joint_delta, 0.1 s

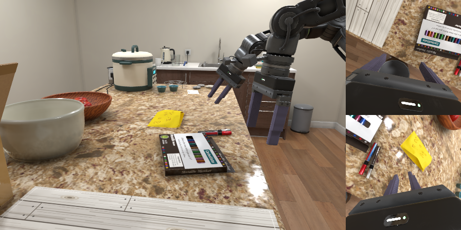R joints 53 29 61 101 -74 50 -21, 631 -333 126, 51 -15 -85, 70 -50 51, 32. L joints -64 32 -58 97 5 62 23, 516 110 152, 10 2 -99, 26 -96 1, 110. Torso joints 580. Camera 651 741 383, 14 -94 -30, -99 -15 1

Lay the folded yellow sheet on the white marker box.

R499565467456421407391500 L497490492504489507497500
